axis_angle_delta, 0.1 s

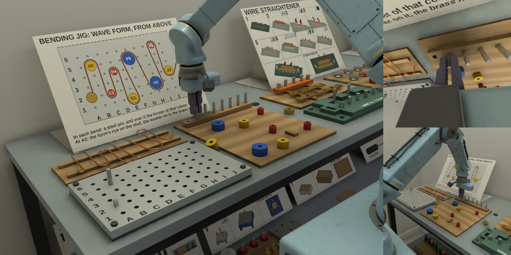R 620 60 48, -1 0 -100, 3 -100 0, 7. Camera -156 589 368, 78 -51 -37, -57 -82 -6

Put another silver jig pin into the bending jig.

position: 0.0 0.1 1.5; rotation: -0.52 -0.46 -0.72 0.1; gripper: 0.0
